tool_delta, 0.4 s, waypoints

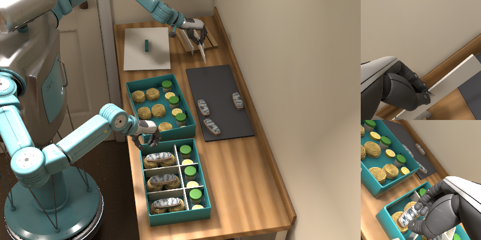R -113 1269 1129, -1 100 0, 88 0 47, 21, tips 15 29 124, 21 65 125, 4 65 125. L 82 1273 1709, 24 97 7, -92 25 -30, 0, tips 14 -40 124, 21 -51 125, 5 -54 125. Base. Camera 1386, 0 71 70, 100 0 0

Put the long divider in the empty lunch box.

R500500500500500500501t500499500i500500500m500500500 L616589469513500501501t510450464i496533478m500517490 B500500500
